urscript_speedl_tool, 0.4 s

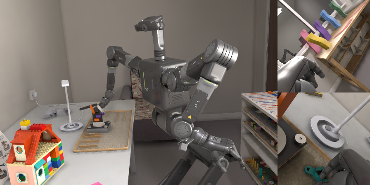R -350 673 1904, -1 100 0, -99 -1 -12, 0, tips 15 38 125, 16 57 126, 7 44 68, -10 41 60, -21 40 55. L 305 526 884, 44 89 -9, -76 42 49, 35, tips 15 -12 124, 15 -81 125, 7 -44 74, -10 -41 66, -22 -39 60. Base. Camera 696, -2 24 97, 100 7 0

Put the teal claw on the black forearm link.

speedl(in_tool([-0.024, -0.046, 0.001, 0.01, -0.01, 0.27]), a=5) # right
rq_move(255) # right
set_thumb([0.000, 0.000, 0.000]) # right
set_index([0.000, 0.000, 0.000]) # right
set_middle([0.000, 0.000, 0.000]) # right
set_ring([0.000, 0.000, 0.000]) # right
set_little([0.000, 0.000, 0.000]) # right
speedl(in_tool([0.000, 0.000, 0.000, 0.00, 0.00, 0.00]), a=5) # left
rq_move(161) # left
set_thumb([0.000, 0.000, 0.000]) # left
set_index([0.000, 0.000, 0.000]) # left
set_middle([0.000, 0.000, 0.000]) # left
set_ring([0.000, 0.000, 0.000]) # left
set_little([0.000, 0.000, 0.000]) # left
set_base([0.000, 0.000, 0.000])
